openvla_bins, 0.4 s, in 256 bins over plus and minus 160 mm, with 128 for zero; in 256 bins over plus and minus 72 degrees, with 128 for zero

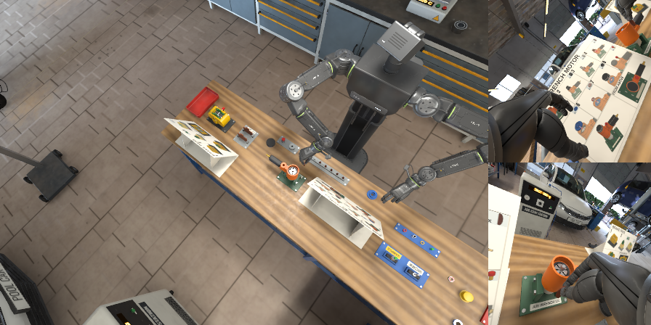R 334 2 1420, 11 52 85, -98 18 2, 0, tips 12 34 105, 14 45 106, 5 38 54, -8 35 48, -18 35 44. L 715 176 1277, -11 59 80, 88 -33 35, 58, tips 12 -4 105, 20 -74 106, 5 -75 106, -8 -34 56, -18 -33 50. Base. Camera 1548, -12 -35 -93

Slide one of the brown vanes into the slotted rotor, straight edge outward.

92 129 102 131 137 154 0 128 128 128 128 128 128 128 128 128 128 128 128 128 128 128 128 128 128 128 128 128 184 128 128 128 128 128 128 128 128 128 128 128 128 128 128 128 128 128 128
